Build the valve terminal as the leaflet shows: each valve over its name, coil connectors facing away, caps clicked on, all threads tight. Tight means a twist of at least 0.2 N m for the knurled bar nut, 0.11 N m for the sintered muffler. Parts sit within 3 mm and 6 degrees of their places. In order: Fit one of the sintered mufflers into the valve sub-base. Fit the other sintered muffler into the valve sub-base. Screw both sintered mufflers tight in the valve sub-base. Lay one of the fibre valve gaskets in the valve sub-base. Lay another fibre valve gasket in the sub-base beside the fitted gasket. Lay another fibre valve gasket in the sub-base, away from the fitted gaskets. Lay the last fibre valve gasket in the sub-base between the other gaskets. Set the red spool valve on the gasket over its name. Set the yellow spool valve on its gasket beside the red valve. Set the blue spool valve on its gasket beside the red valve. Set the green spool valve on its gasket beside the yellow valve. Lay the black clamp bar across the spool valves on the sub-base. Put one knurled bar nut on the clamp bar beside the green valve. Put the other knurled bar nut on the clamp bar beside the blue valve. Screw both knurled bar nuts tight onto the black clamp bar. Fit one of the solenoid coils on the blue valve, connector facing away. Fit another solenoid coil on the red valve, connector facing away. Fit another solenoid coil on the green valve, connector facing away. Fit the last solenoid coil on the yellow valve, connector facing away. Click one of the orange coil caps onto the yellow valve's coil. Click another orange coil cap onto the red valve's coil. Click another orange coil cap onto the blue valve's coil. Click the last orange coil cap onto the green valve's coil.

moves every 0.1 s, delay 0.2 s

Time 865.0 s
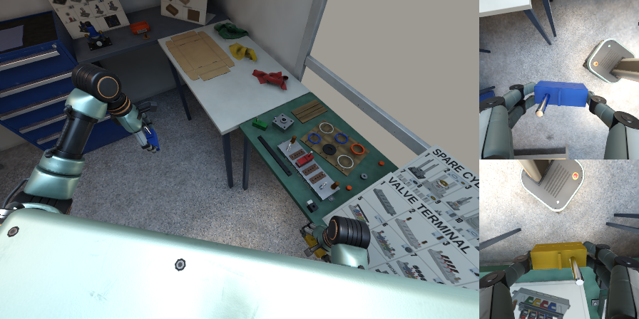C560 R559678272501600500454500589071t500455645i512543646m488544646e543620194 L420629346509599509536505407071t500547646i512458646m488458647e386604275

R507483554501534500500
R507484558500538500500
R506487559500540500500
R506490558501540500500
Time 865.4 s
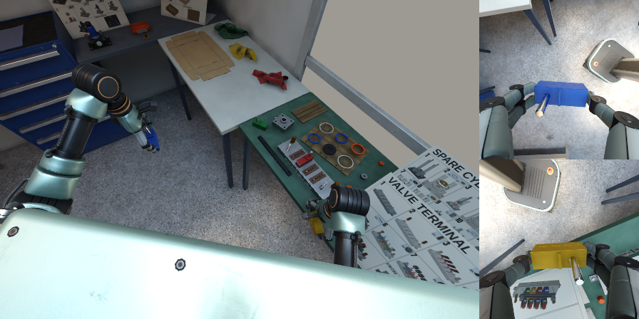C560 R562671294501600500500500600071t500455645i512543646m488544646e546627217 L420629346509599508536505407071t500547646i512458646m488458647e386604275

R507493557502538500500
R511499559502537500500
R514506558501534500500
R516511556501530500500
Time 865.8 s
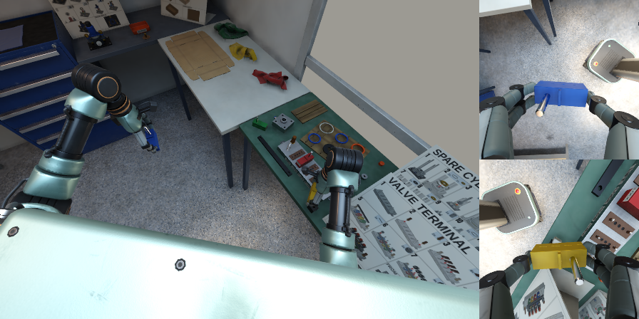C560 R565669319501600500554499584071t500455645i512543646m488544646e551627242 L420629346509599509536505407071t500547646i512458646m488458647e386604274

R517514554502527500500
R515513544502522500500
R512510532501516500500
R506505515501508500500
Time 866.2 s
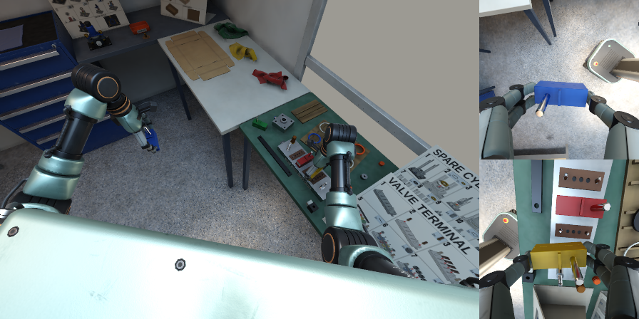C560 R572675342501600500583499556071t500455645i512543646m488544646e558619263 L420629346509599508536505407071t500547646i512458646m488458647e386604274

hold
R500499498
hold
hold
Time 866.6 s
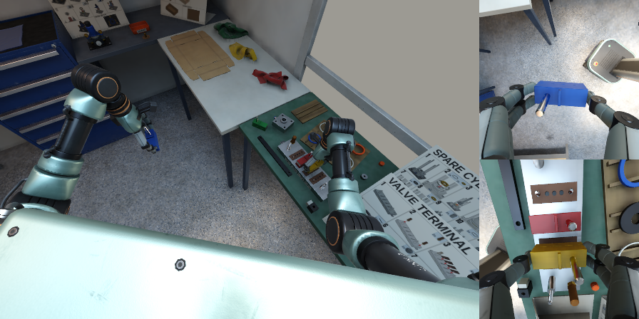C560 R573676346501600501587499550071t500455645i512543646m488544646e560617267 L420629346509599509536505407071t500547646i512458646m488458647e386604274

R500501499500500501500
R500503499499500502500
R500507499
R500510499
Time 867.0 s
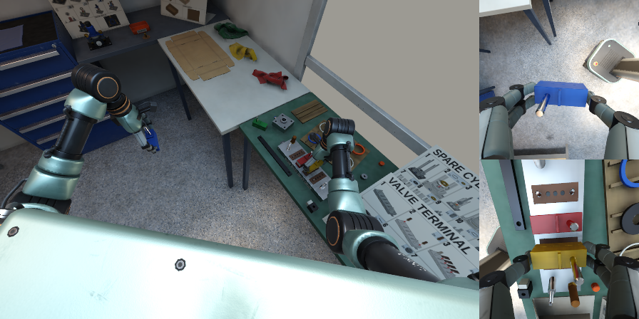C560 R573677346500600500587500550071t500455645i512543646m488544646e560616267 L420629346509599508536505407071t500547646i512458646m488458647e386604274

R500511498
R501510498
R501506499
hold
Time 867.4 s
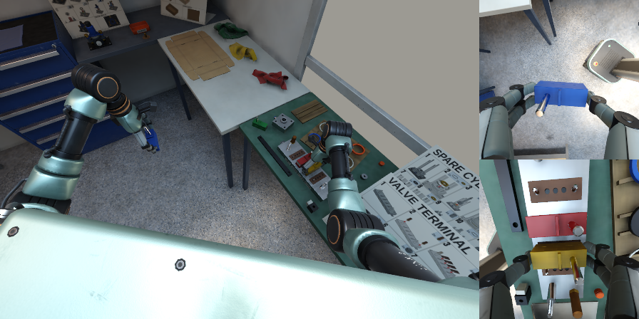C560 R573682346500600500586501550071t500455645i512543646m488544646e560616268 L420629346509599509536505407071t500547646i512458646m488458647e386604274

hold
Rt500509499i500492500m500493500 L501510503500504500500
R500499498t500503500i500497500m500498500 L502522508500509501500
Rt500499500i500501500m500501500 L503534512500513502500
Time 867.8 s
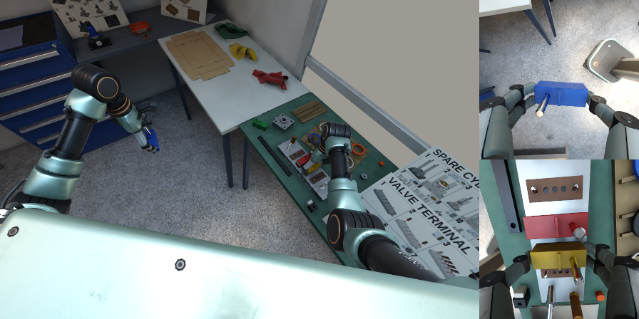C560 R573683347500600500586500550071t500455645i512543646m488544646e560616268 L420631347509599508534505406071t500547646i512458646m488458647e387605274

R501496499t500498500i500502500m500502500 L503542516500516502500
R501486499t500497500i500503500m500503500 L502545517500517502500
R501473498500501500500t500502500i500498500m500498500 L502542516501516502500
R499461493t500508500i500494500m500494500 L502535512501514502500
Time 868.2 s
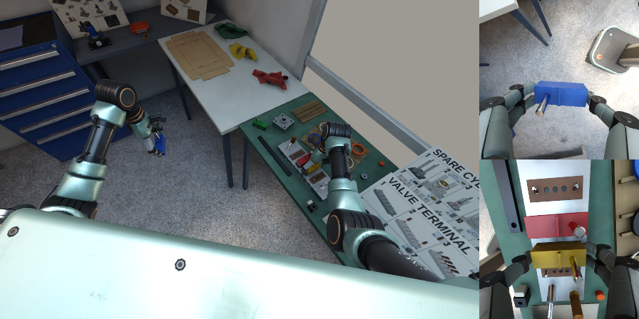C560 R573680346500600500586500550076t500453645i512546646m488546646e560616267 L420648353508600506513505401071t500547646i512458646m488458647e399613275

R498456486t500512499i500491500m500491500 L501525508501510501500
R496465469500497500500t500502500i500497500m500497500 L500513504501506501500
R495480453500494500500t500506500i500492500m500492500
R494492444499493500500t500512500i500488500m500488500
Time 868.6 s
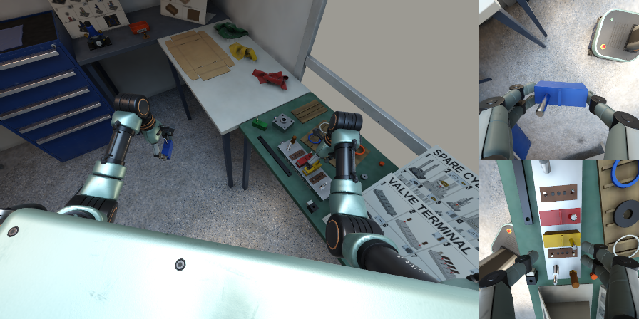C560 R572664340500600500586500551061t500461645i512539646m488540646e559619262 L421661357507600505497505400071t500547646i512458646m488458647e406616276

R493497443499493500500t500512500i500488500m500488500
R492502444499498500500t500502500i500498500m500498500
R491506449499503501500t500506499i500494499m500494499
R491507459500506501500t500501500i500499500m500499500
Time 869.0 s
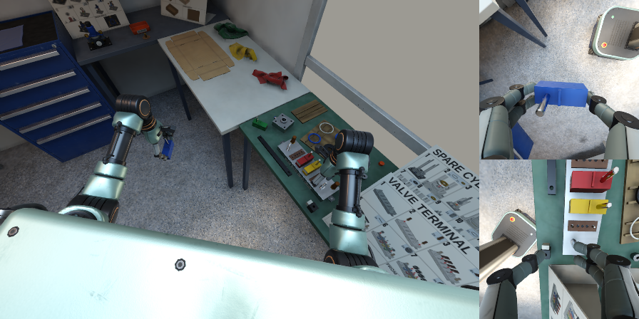C560 R568662317500600500582500557042t500471645i512529647m488529647e555627241 L421660358507600505496506400071t500547646i512458646m488458647e406616277

R492506470500507500500t500506499i500496499m500496499
R496504483499505500500t500500501i500499500m500498500
Rt500503500i500498500m500497500
Rt500499501i500500501m500499501
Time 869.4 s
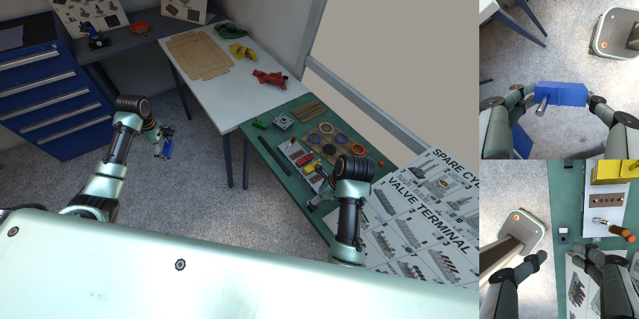C560 R565665304500600500586500550035t500474645i512526646m488527646e552628228 L421660358507600505496506400071t500547646i512458646m488458647e406616277

Rt500499500
R500499499
L501498498
hold
